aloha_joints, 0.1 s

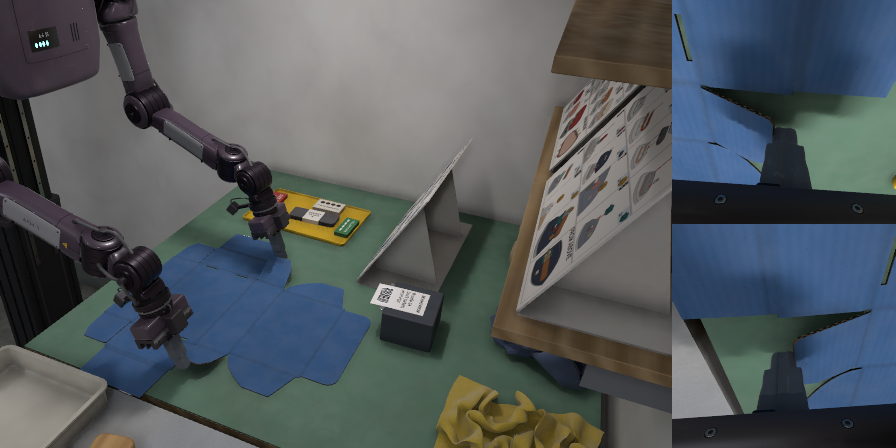R joints 4 0 -1 73 -1 -57 2, 533 -219 35, 34 1 -94, 0 100 1, 0. L joints 5 6 -11 73 -6 -57 17, 534 191 37, 34 -1 -94, 0 100 -1, 0. Torso joints 932. Base. Camera 1091 -860 823, -32 80 -50, 92 39 4
[0.094, 0.096, -0.184, 1.266, -0.101, -0.987, 0.291, 0.00, 0.073, 0.002, -0.013, 1.268, -0.013, -0.988, 0.028, 0.00, 0.932, 0.000, 0.000, 0.000]

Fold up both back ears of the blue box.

[0.077, 0.061, -0.191, 1.360, -0.104, -1.065, 0.306, 0.00, 0.055, -0.031, -0.037, 1.364, -0.002, -1.070, 0.044, 0.00, 0.932, 0.000, 0.000, 0.000]
